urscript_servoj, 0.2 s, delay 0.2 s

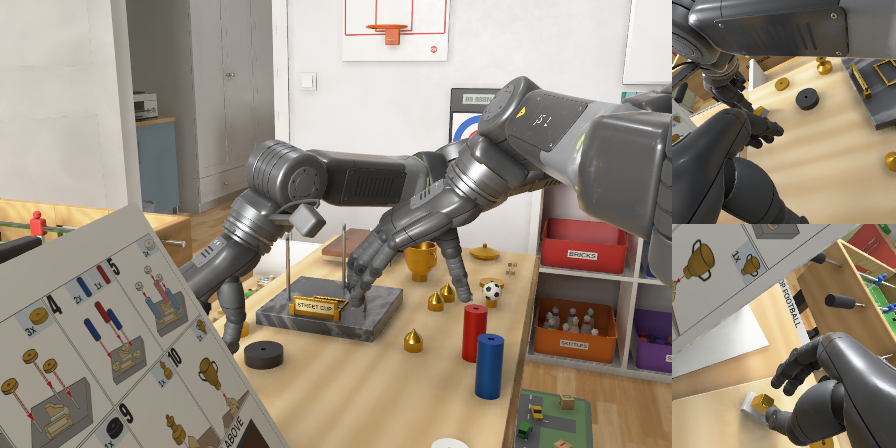R joints 81 6 -60 51 49 -63 15, 710 -14 811, 0 0 -100, 91 41 0, 18, tips 15 30 125, 24 63 125, 6 64 125, -10 40 66, -21 39 60. L joints 99 20 -88 112 55 -80 86, 481 -43 879, -2 -14 -99, -98 18 0, 96, tips 15 12 123, 21 -106 124, 4 -106 125, -13 -107 122, -28 -104 102. Torso joints 189. Base. Camera 596 604 1125, -4 -97 -25, -100 5 0
servoj([1.4176, 0.1060, -1.0514, 0.8873, 0.8623, -1.1008, 0.2622]) # right
rq_move(207) # right
set_thumb([0.015, 0.030, 0.125]) # right
set_index([0.024, 0.063, 0.125]) # right
set_middle([0.006, 0.064, 0.125]) # right
set_ring([-0.010, 0.040, 0.066]) # right
set_little([-0.021, 0.039, 0.060]) # right
servoj([1.7249, 0.3569, -1.5374, 1.9461, 0.9539, -1.3896, 1.5090]) # left
rq_move(0) # left
set_thumb([0.015, 0.012, 0.123]) # left
set_index([0.021, -0.106, 0.124]) # left
set_middle([0.004, -0.106, 0.125]) # left
set_ring([-0.013, -0.107, 0.122]) # left
set_little([-0.028, -0.104, 0.102]) # left
set_torso([0.189])
set_base([0.000, 0.000, 0.0000])

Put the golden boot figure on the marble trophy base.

servoj([1.4013, 0.0987, -1.0553, 0.8719, 0.8458, -1.0798, 0.2696]) # right
rq_move(206) # right
set_middle([0.006, 0.064, 0.126]) # right
set_base([0.000, 0.000, 0.0002])
